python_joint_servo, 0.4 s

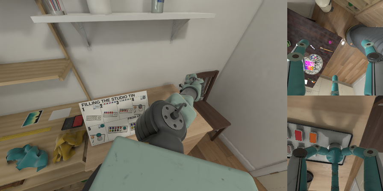R joints 118 121 -134 26 -102 82 -123, -138 -801 39, 0 0 -100, -99 -13 0, 39, tips 0 -27 133, 22 13 133, -25 14 133. L joints -11 141 10 101 -68 92 -102, 398 389 466, 0 0 -100, 0 -100 0, 142, tips 0 82 147, 71 -41 147, -71 -41 147. Torso joints 443. Base. Head -74 42. Camera 44 -82 686, 20 -71 -67, -96 -27 0
right.servo_j([2.054, 2.117, -2.331, 0.456, -1.780, 1.428, -2.144])
right.gripper.move(0.039)
right.move_thumb(0.000, -0.027, 0.133)
right.move_index(0.022, 0.013, 0.133)
right.move_middle(-0.025, 0.014, 0.133)
left.servo_j([-0.196, 2.461, 0.171, 1.760, -1.193, 1.600, -1.789])
left.gripper.move(0.142)
left.move_thumb(0.000, 0.082, 0.147)
left.move_index(0.071, -0.041, 0.147)
left.move_middle(-0.071, -0.041, 0.147)
torso.move(0.443)
base.move(0.000, 0.000, 0.000)
head.move(-1.300, 0.734)

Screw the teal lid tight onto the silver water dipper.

right.servo_j([2.052, 2.138, -2.262, 0.488, -1.855, 1.439, -1.932])
right.gripper.move(0.022)
right.move_thumb(0.000, -0.022, 0.130)
right.move_index(0.015, 0.008, 0.128)
right.move_middle(-0.016, 0.009, 0.128)
left.servo_j([-0.194, 2.462, 0.171, 1.757, -1.193, 1.604, -1.793])
torso.move(0.442)
